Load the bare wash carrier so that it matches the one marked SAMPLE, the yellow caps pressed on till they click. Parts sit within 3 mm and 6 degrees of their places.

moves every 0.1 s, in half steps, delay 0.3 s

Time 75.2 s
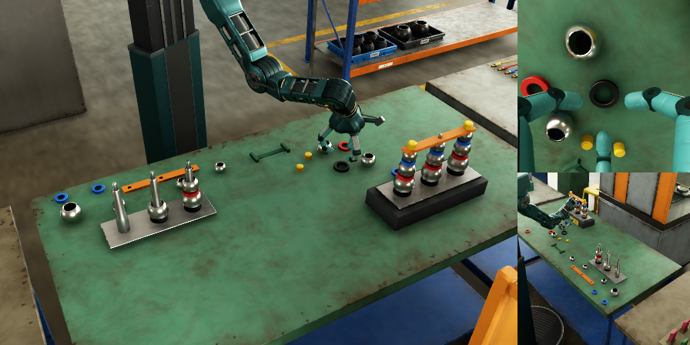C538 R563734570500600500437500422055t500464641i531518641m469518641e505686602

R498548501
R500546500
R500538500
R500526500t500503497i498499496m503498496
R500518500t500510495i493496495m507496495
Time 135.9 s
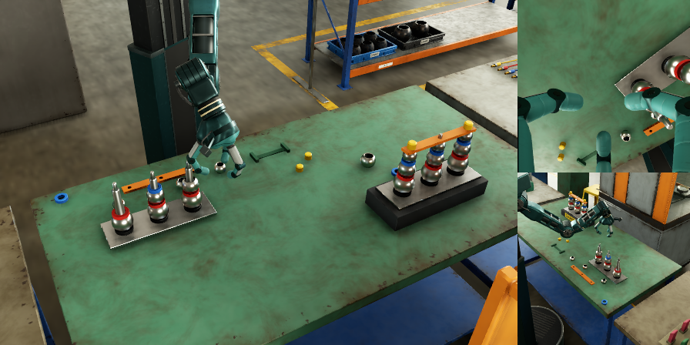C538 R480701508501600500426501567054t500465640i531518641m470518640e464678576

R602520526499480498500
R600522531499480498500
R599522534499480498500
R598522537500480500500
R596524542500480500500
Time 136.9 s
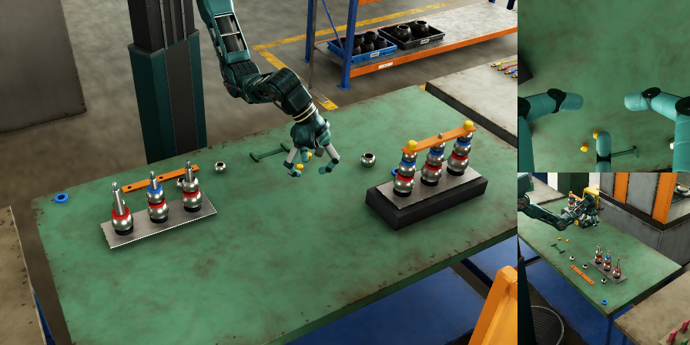C538 R535713524501600501406501534054t500465640i531518641m470518640e491680585

R581528564499480498500
R576528569499480498500
R572530573500480500500
R569530577500480500500
R566532579500480500500
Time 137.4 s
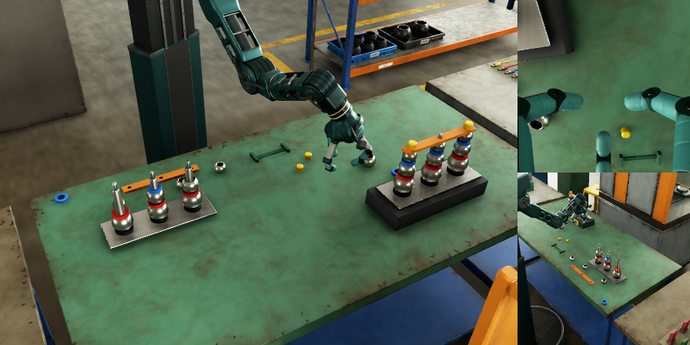C538 R558720541501600501401501515054t500465640i531518641m470518640e501682593

R562532580500480500500
R558532580500482500500
R544528567499484498500
R528522549499488498500
R514512527500494500500
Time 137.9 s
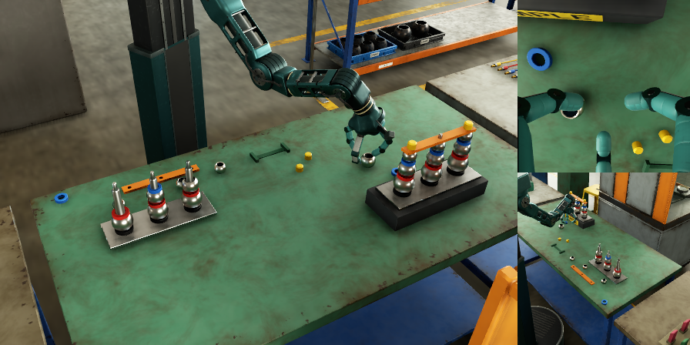C538 R576729562500600501400500496054t500465640i531518641m470518640e509684603

hold
hold
hold
R500520500
R500540500
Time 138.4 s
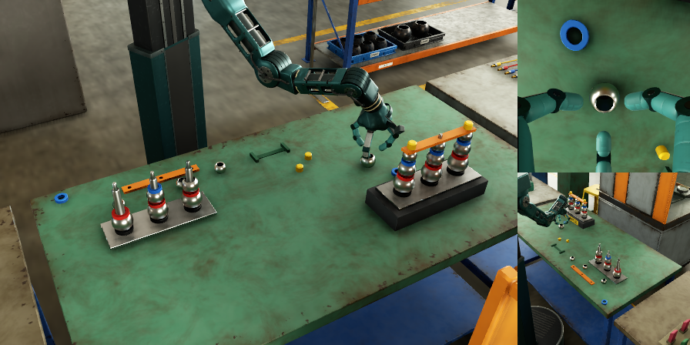C538 R583734574500600500401500487054t500465640i531518641m470518640e512685609

R498550501
R500546500
R500536500
R500524500t500502497i498499496m503499496
R500514500t500509496i493496496m507496496
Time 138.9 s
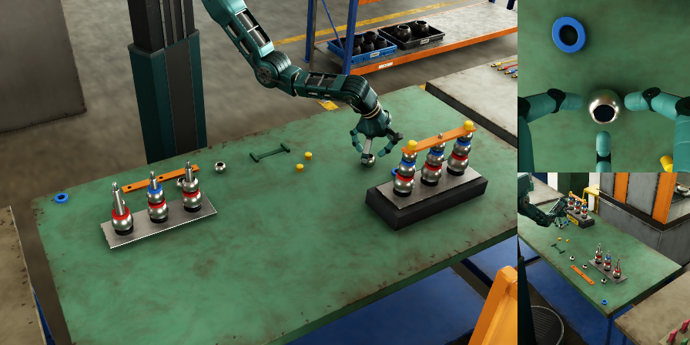C538 R583741573500600500401500487054t500465640i531518641m470518640e511686609

Rt500512497i490494497m510494497
hold
R499500498t500493502i499499499m501500499
Rt500496500i495497496m504497497
Rt500501498i491495493m508495494
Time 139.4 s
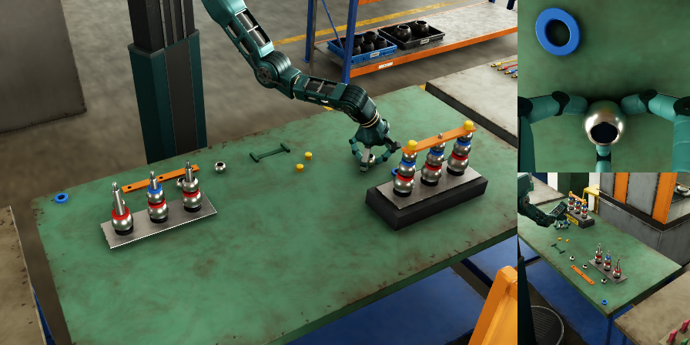C538 R583747574500600500401500487040t500472637i525514637m475514637e511686609

Rt500506497i489494493m511494493
Ri491495495m509495495
hold
hold
R501496502
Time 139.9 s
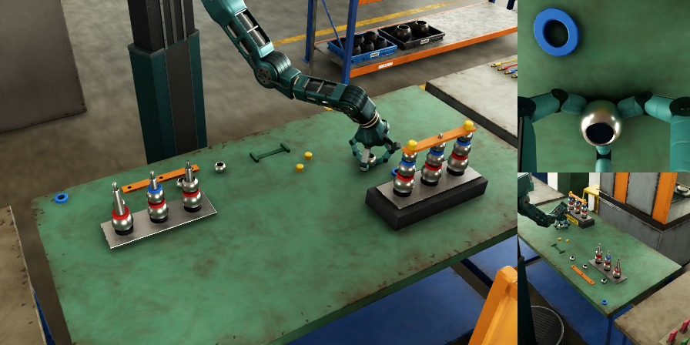C538 R583747573500600500401500487038t500470638i522513635m478513635e511686609

hold
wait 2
R500480500
R498460496
R490442480500504500500
R477430465500508500500
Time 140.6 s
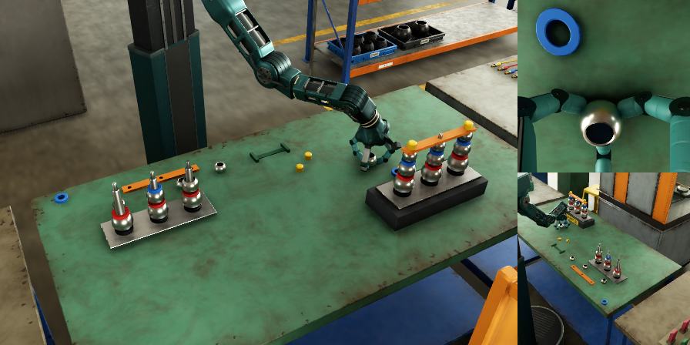C538 R583747574500600500401500487037t500470638i522513635m478513635e511686609

R464428444500512500500
R451436428500516500500
R443446421501518502500
R438454420501518502500
R436460421498518501500
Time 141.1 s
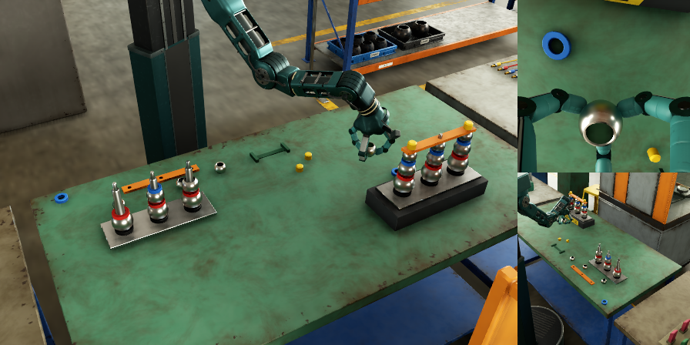C538 R579732566500600500400500493037t500470638i522513635m478513635e509685605

R431464423498520501500
R426468423501520502500
R423468425501518502500
R420472429498518501500
R417474431498520501500
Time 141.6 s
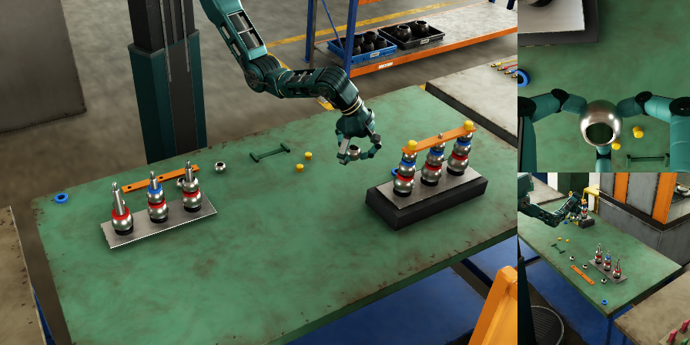C538 R562720545500600500401500510037t500470638i522513635m478513635e503682595

R414474434500520500500
R411476438500518500500t500506497i493495496m508495496
R410478443501518502500
R406478445499518503500
R403480449498518501500
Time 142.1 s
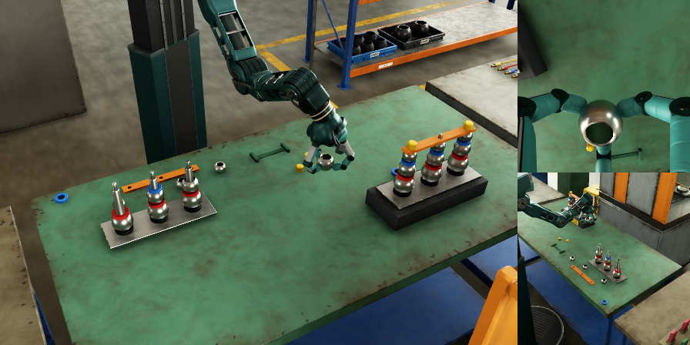C538 R540713525500600500404500528037t500470638i522513635m478513635e494678584

R402480454500520500500
R399480458500520500500
R398482461500518500500
R397484466500518500500
R396484469498518501500
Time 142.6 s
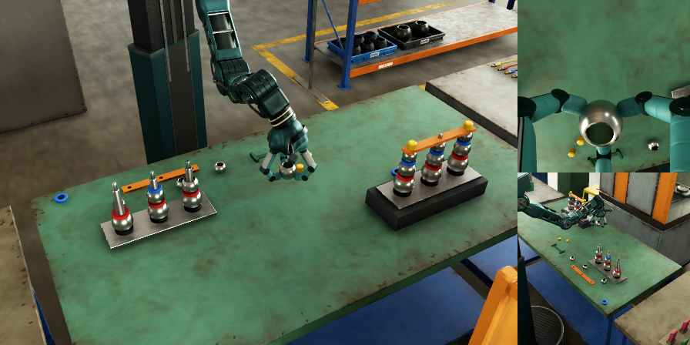C538 R515707510499600500410499544037t500470638i522513635m478513635e482674576

R394486474498518501500
R392486479500518500500
R392486484500518500500
R392486487501518502500
R390488492501518502500
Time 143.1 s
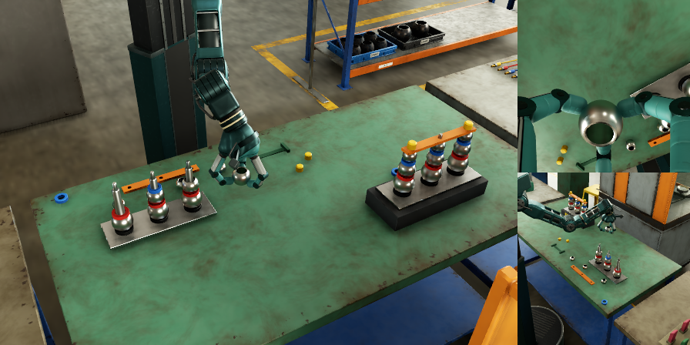C538 R486704500500600500419500559037t500470638i522513635m478513635e468671571

R389488495498518501500
R390490501498518501500
R392492504500518500500i493495497m508494496
R390492510500518500500
R391492512500518500500
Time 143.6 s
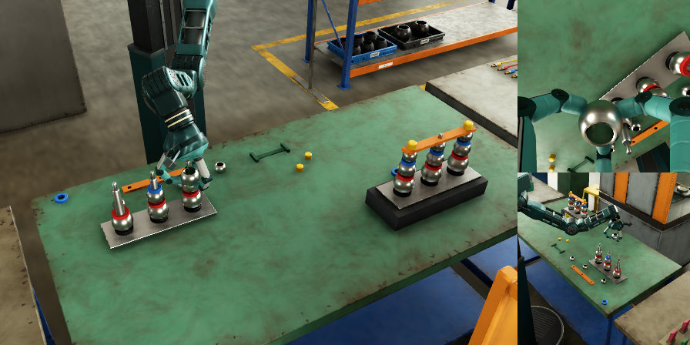C538 R457701496500600500431499572037t500470638i522513635m478513635e452668570

R392498518500518500500
R397502520498518501500
R415508519498514501500
R443512516500510500500
R472508510
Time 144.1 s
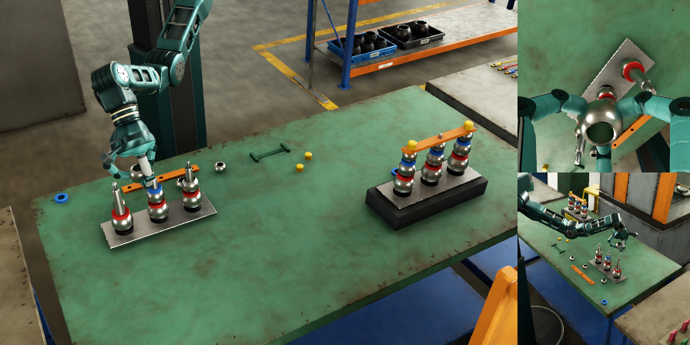C538 R427700498500600500444500583037t500470638i522513636m478513635e437664571

hold
hold
R502498499
Ri492494496m507494496
hold
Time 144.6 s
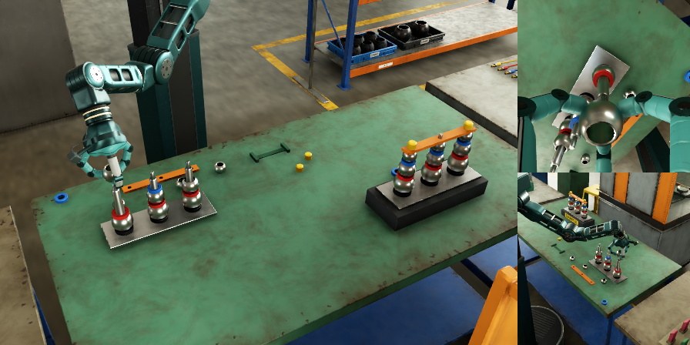C538 R413702501500600500451500587037t500470638i522513636m478513635e430664574

hold
R501498502
R499506503
R498520505
R498536505
R499550503i493494496m507494496
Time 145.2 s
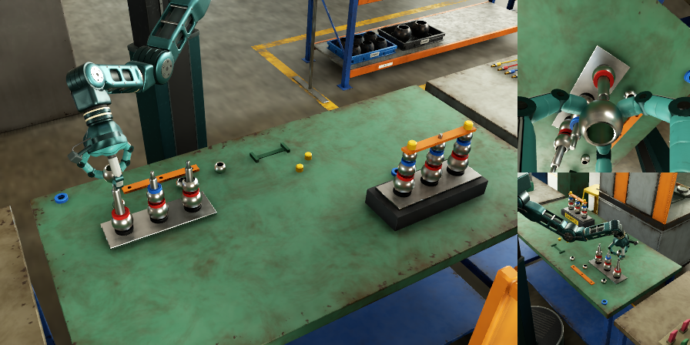C538 R413702501500600500451500587037t500470638i522513636m478513635e430664574

R498556501i493494496m507494496
R500558500i493494496m507494496
R501558502i493494496m507494496
R501556502i493494496m507494496
R500550500t500503499i496497498m504497498
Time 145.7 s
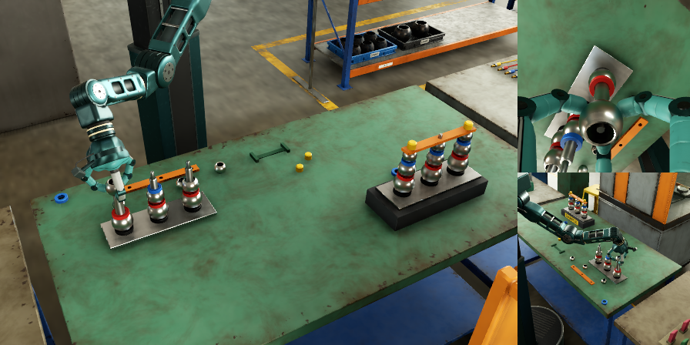C538 R413714502500600500451500587037t500470638i522513636m478513635e431668576

R501536502t500500501i499500500m501500500
R501520502t500499500i501500500m499500500
R500508500t500498499i501501499m499501499
R500502500t500498499i502501499m498501499
Rt500497499
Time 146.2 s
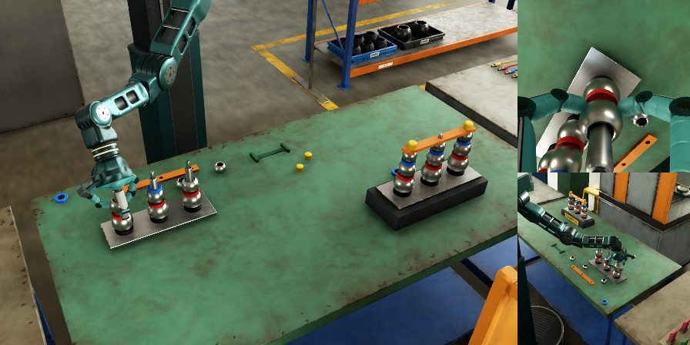C538 R413727502500600500451500587039t500469639i523513637m477513636e432670577

Rt500496503i507504505m494503505
Rt500497503i506503505
Rt500499502
hold
Rt500501500
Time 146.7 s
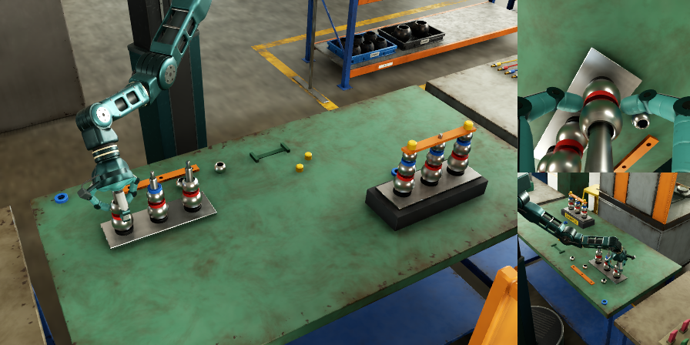C538 R413728502500600500451500587050t500464639i528516639m472516638e432670577

hold
R500502500
hold
hold
hold
R501470502
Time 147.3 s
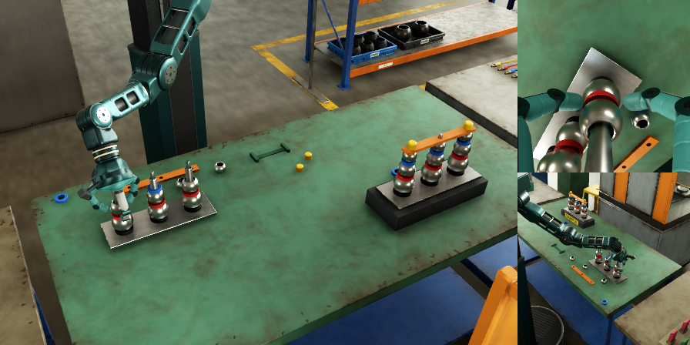C538 R413728502500600500451500587053t500465640i530517641m470517641e432670577

R501440502
R500416500
R500406500t500502497i498499496m502499496
R500416500500502500500t500503498i499499499m501499499
R495438503500504500500t500504498i495497498m505497498
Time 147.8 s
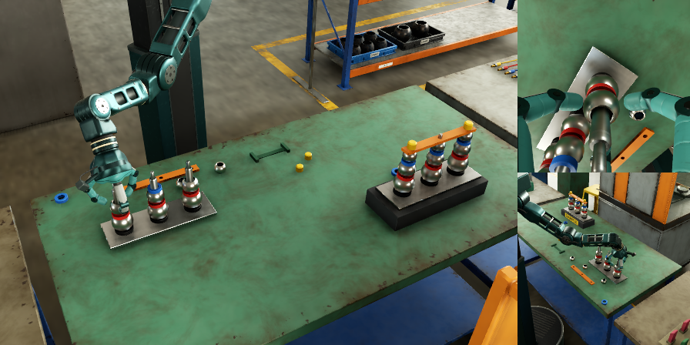C538 R413720502500600500451500587053t500465640i530517641m470517641e432670577

R481474507502510499500t500503498i498499498m502499498
R464502514504520498500t500501501i497498498m503498498
R447522523504528498500t500498501i501501499m499501499
R439530530502534499500t500500499i501500500m499500500
R436534533503536501500
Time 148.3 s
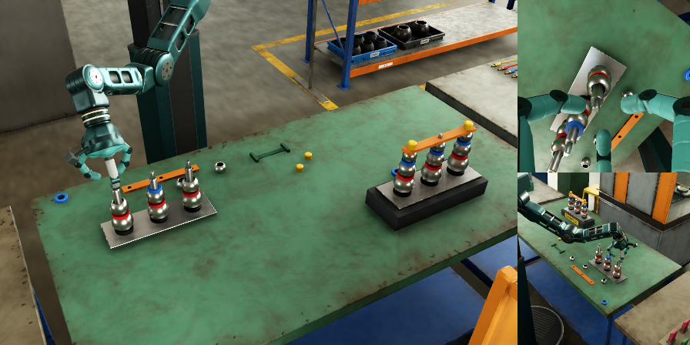C538 R410704503500600500456500590044t500469637i526515637m474515637e430666575

R435536536503536501500
R436538538500536500500
R435540540500536500500
R435538540501536502500
R437540544501536502500
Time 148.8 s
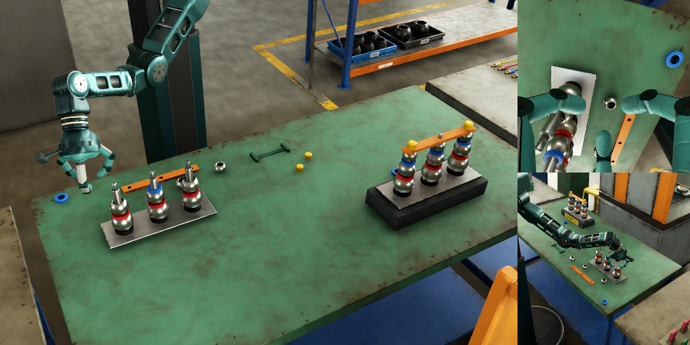C538 R393713511502600502487498599045t500469637i527515637m473515637e424670581

R439540548499536503500
R438542550499536503500
R439542552499536503500
R442544553499534503500
R453538545497526504500
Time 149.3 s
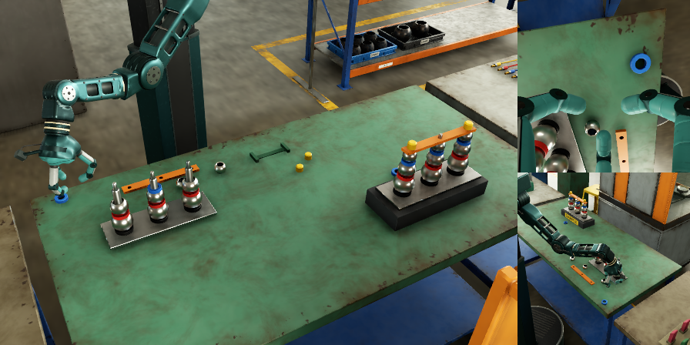C538 R376724523502600501521498598045t500469637i527515637m473515637e420676589

R468530535497520504500
R482516518
hold
hold
R502500499
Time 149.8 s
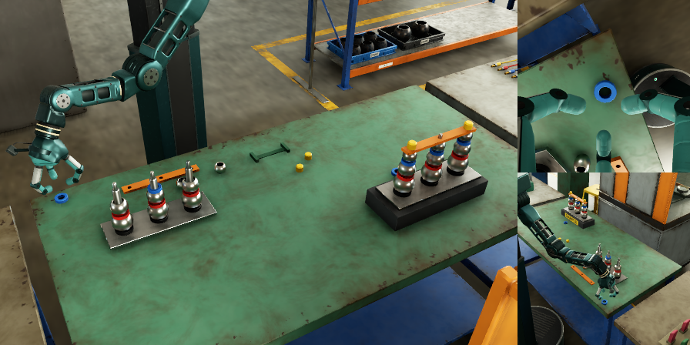C538 R363734534500600500545500589045t500469637i527515637m473515637e417681597

R502504499
R500522500
R499540498
R500550500
R500548500
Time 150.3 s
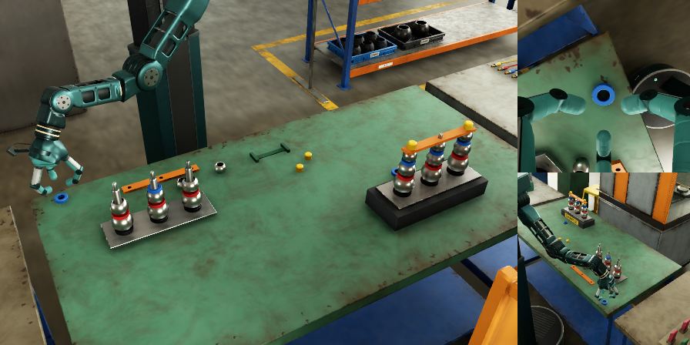C538 R363735534499600500545501589045t500469637i527515637m473515637e417682597

R500540500500500500500
R500526500t500501500i497498500m503498500
R502514499t500507500i492495500m508496500
R500506500t500511500i489494500m511494500
Rt500512500i490494500m511494500
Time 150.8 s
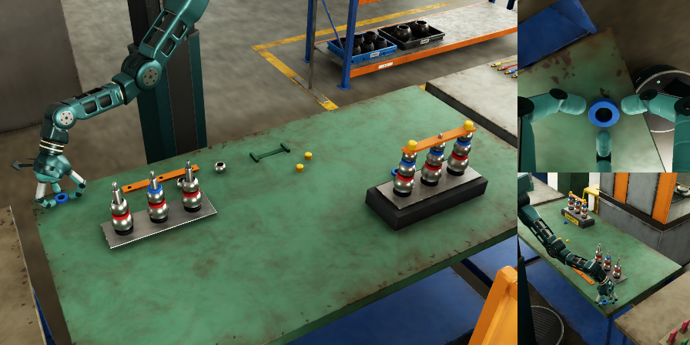C538 R363747534500600500545500589045t500469637i527515637m473515637e417681597

Rt500501499i497498498m503498498
Rt500506494i488493491m511493491
Rt500512489i481489483m519489483
Rt500515489i480488483m520488483
Rt500514491i481489485m519489485
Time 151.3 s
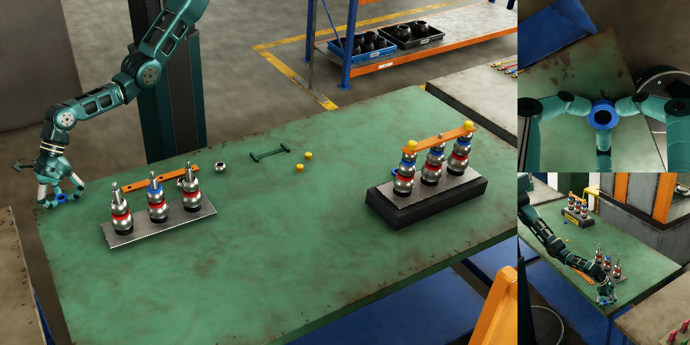C538 R363747534500600500545501589031t500475638i520512638m480512638e416680597

R502498499t500513492i481489486m519489487
R502484499i481489487
R503466496
R512448485502494499500
R523436470501486497500
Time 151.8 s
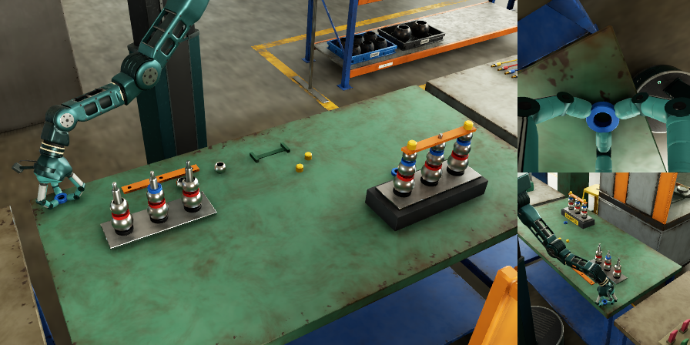C538 R363748534500600500545500589029t500476635i519511635m481511635e416680597

R536428456501478497500
R547426451501472497500
R555426449501468497500
R559430449501468497500
R562432450501466497500
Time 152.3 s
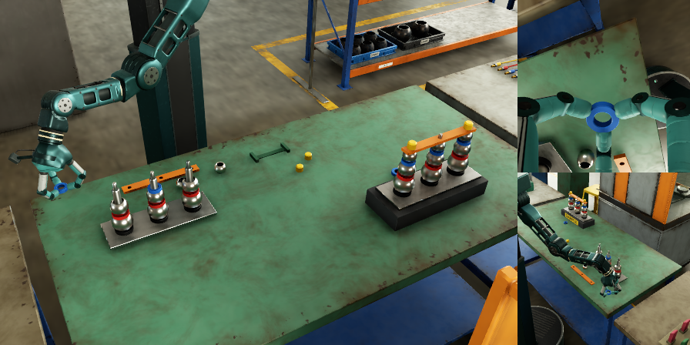C538 R369732527501600500533499594029t500476635i519511635m481511635e418679594

R564434453501464497500
R564438458499464498500
R566444461500464500500
R566448466500464500500
R567454468500466500500
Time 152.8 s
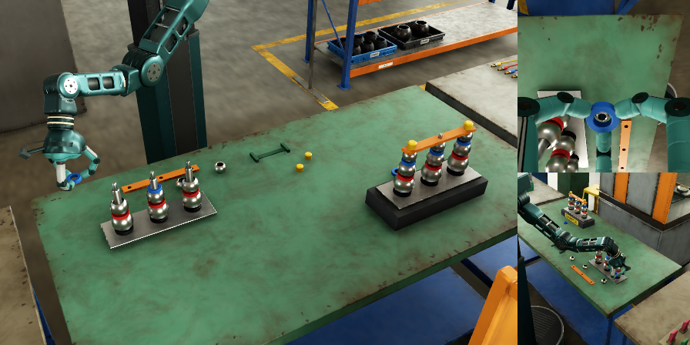C538 R386713514502600501502498600029t500476635i519511635m481511635e421672585

R565458469498466501500
R564466471498464501500
R558480477498468501500
R549496481500474500500
R534514487499482498500
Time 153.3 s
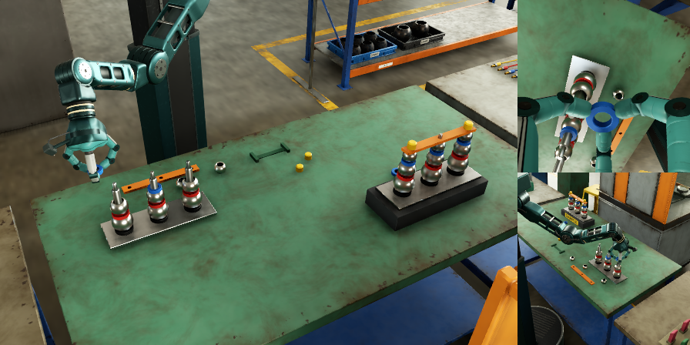C538 R403700505500600501469499595029t500476635i519511635m481511635e426665577

R519526493499488498500
R510522497
hold
hold
hold
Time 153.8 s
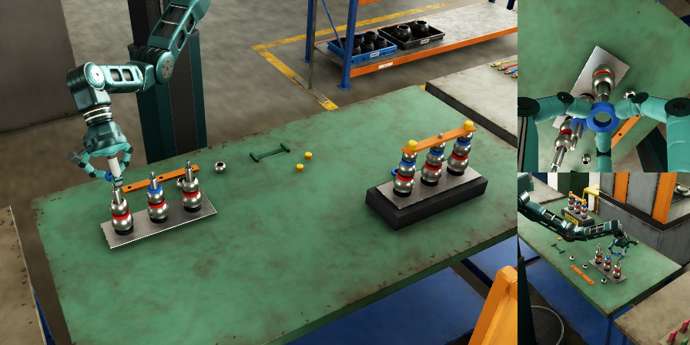C538 R413703501500600500451500587029t500476635i519511635m481511635e431664574

R499518503
R497538504497500499500
R497550504
R498552501
R500550500
R500544500t500510494i485491491m514491491
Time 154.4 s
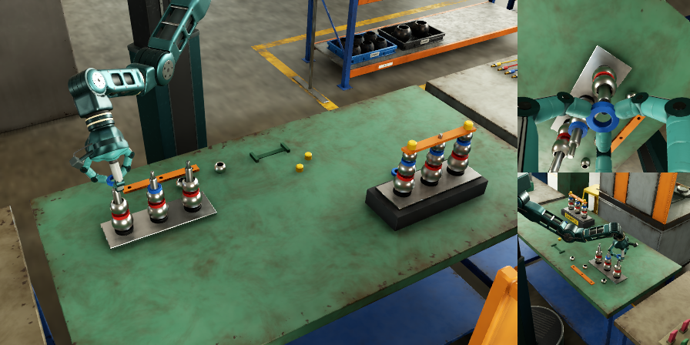C538 R413707501501600500451501587029t500476635i519511635m481511635e431666575

R500532500t500504498i494497497m505497497
R500522500t500499500i499500500m500500501
R500514500t500499500i501500500m499500500
Rt500498499i501501499m499500499
Rt500498499i501501499m499501499
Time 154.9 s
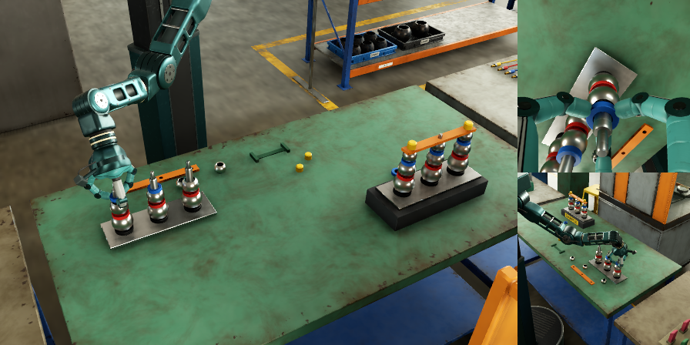C538 R413719501501600499451501587029t500476635i519511636m480511635e431669577

Rt500495500i505503500m495503500
Rt500495501i506504500m494503500
Rt500498501i504503501m496502501
R501496502t500500501
R501470502
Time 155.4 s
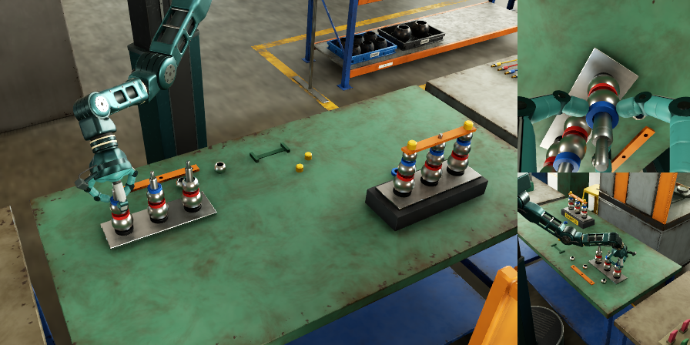C538 R413721501501600499451501587037t500472635i522513635m477513635e431670577

R500442500t500497503i504502504m496502504
R502420499t500493508i508505511m492505511
R508414498t500487515i509505513m491505513
R531424491503496501500i509505511m491505511
R560442485503492501500
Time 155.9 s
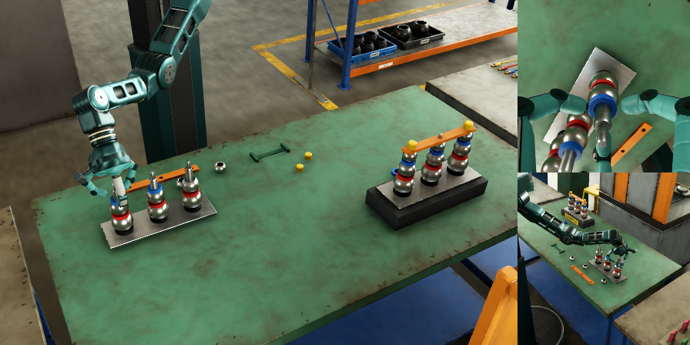C538 R413715501501600499451501587046t500469637i527516637m473516637e431669577

R586458480503490501500t500498502
R600468480503490501500
R605476481501488502500t500499500
R607482485501488502500
R608488491503488501500
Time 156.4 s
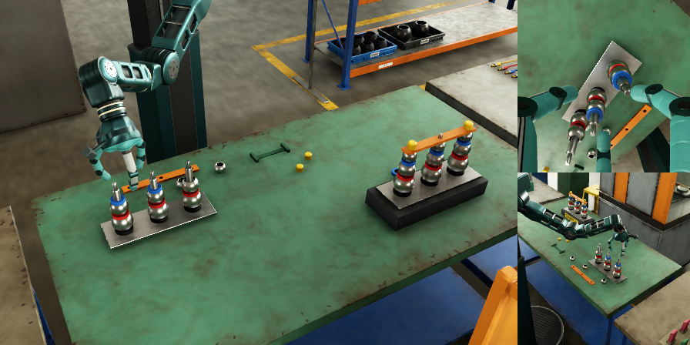C538 R425697499500600500447500585073t500456653i540523652m461523652e436664571

R607488494501488502500
R609492497501488502500
R611494501502488499500
R609496506502490499500
R609496511500490500500
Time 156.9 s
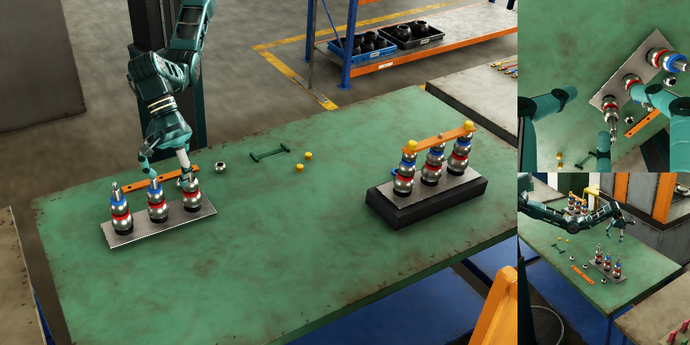C538 R454692496498600501438498578074t500455653i540523652m460523652e452663567

R608498513500488500500
R608500516500488500500
R608502521500488500500
R606502526500490500500
R606504530500490500500
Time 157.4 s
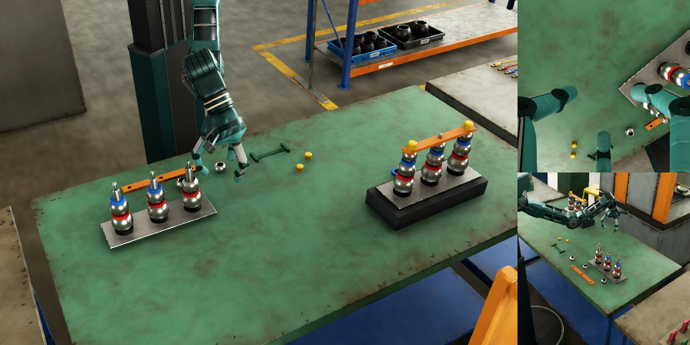C538 R484691498497600502430497571074t500455653i540523652m460523652e468664567

R603506534500488500500
R603506537499488498500
R602508539499488498500
R599510543500488500500
R596510547500488500500
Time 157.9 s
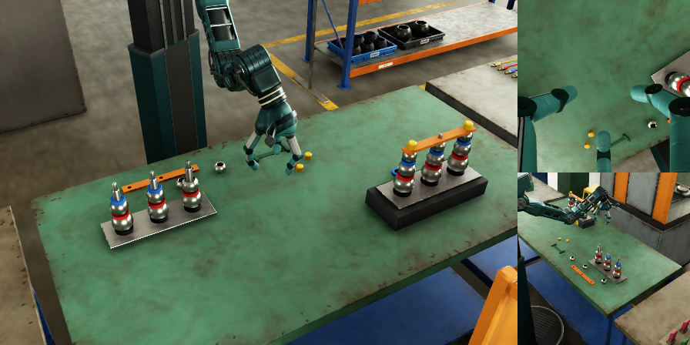C538 R512692506497600502423496563074t500455653i540523652m460523652e484666571

R597512551501490497500
R594514555501490497500
R590516557499488498500
R590518559499488498500
R589520562499488498500
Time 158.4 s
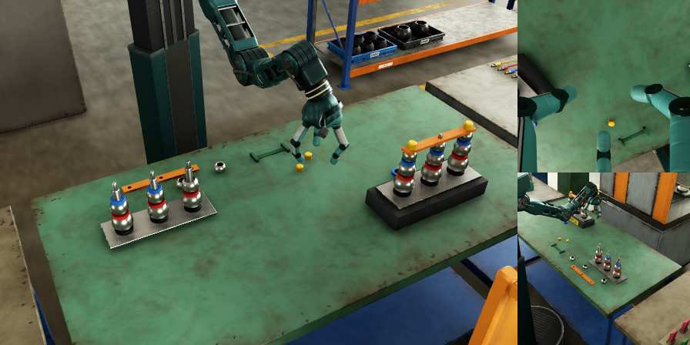C538 R539694518497600501416497555074t500455653i540523652m460523652e498667578

R585522564499488498500
R582526566499488498500
R578530568499488498500
R575536571501488497500
R573540570501488497500
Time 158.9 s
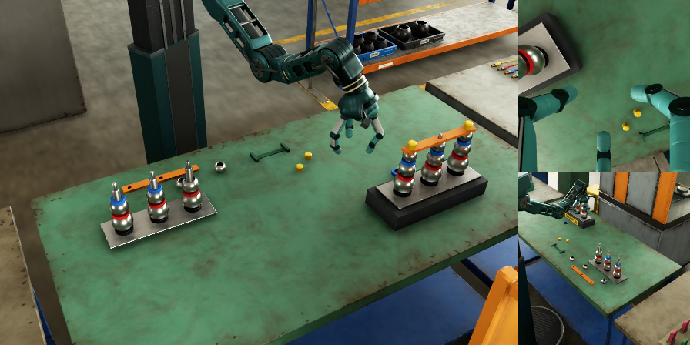C538 R563700535498600500411498545074t500455653i540523652m460523652e509670588

R567546569499488498500
R562556567499490498500
R554570560499490498500
R544578549499492498500
R526572534499494498500
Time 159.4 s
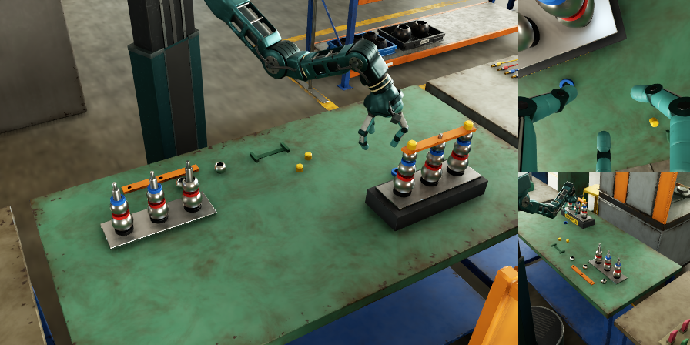C538 R583710554499600500406499535074t500455653i540523652m460523652e518672599

R511558517
R503532505
R500510500
hold
hold
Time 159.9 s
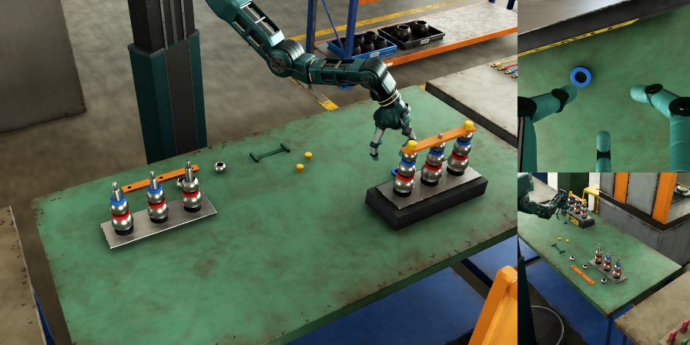C538 R593728566500600499404500529074t500455653i540523652m460523652e520675606

R500516500
R497532499
R497540499
R500540500502500499500
R500532500
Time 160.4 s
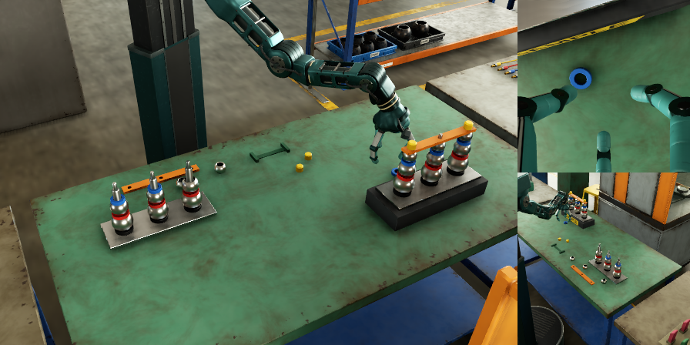C538 R593731566500600499404500529074t500455653i540523652m460523652e520676606

R500522500500500500500
R500518500
R500516500
R500510500
R498502501
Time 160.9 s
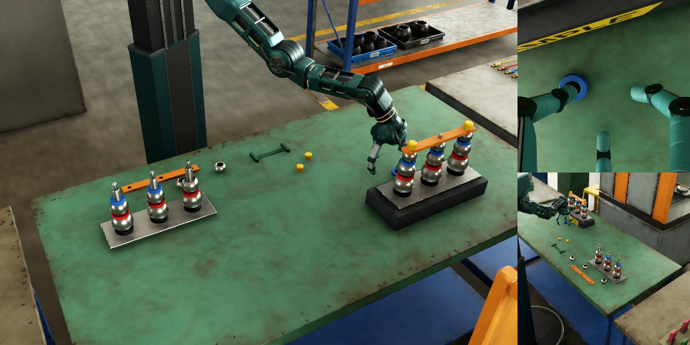C538 R592740566500600500404500529074t500455653i540523652m460523652e520675606

R488500511
R477500521
R469502527
R466500526
R466500526
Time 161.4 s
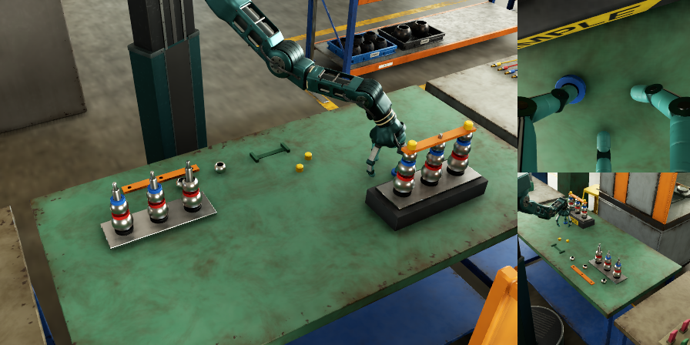C538 R591742566500600500404500529074t500455653i540523652m460523652e519677607

R470500525
R477502521
R483500515
R491500509
hold
